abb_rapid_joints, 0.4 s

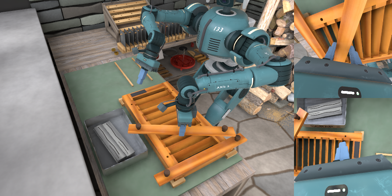R joints 102 6 -95 79 -103 74 -119, 561 68 977, 48 13 -87, 26 -96 0, 0. L joints 113 52 -119 80 106 -83 -6, 521 363 925, -1 0 -100, -49 -87 1, 41. Torso joints 323. Base. Camera 883 771 1544, -34 -67 -66, -89 46 0
T_ROB_R: MoveAbsJ [101.9,5.7,-94.8,79.1,-103.4,73.6,-118.6], vmax, fine, tool0;
T_ROB_R: g_MoveTo 0.0;
T_ROB_L: MoveAbsJ [112.7,51.9,-118.7,79.7,105.8,-83.2,-6.1], vmax, fine, tool0;
T_ROB_L: g_MoveTo 41.1;
Set_torso [322.7];
Set_base [0.0,0.0,0.0];

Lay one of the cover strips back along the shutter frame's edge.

T_ROB_R: MoveAbsJ [101.9,5.8,-94.8,79.1,-103.4,73.5,-118.6], vmax, fine, tool0;
T_ROB_R: g_MoveTo 0.3;
T_ROB_L: MoveAbsJ [107.7,41.6,-113.7,72.6,106.1,-83.6,-32.3], vmax, fine, tool0;
T_ROB_L: g_MoveTo 31.6;
Set_base [0.1,0.0,0.0];
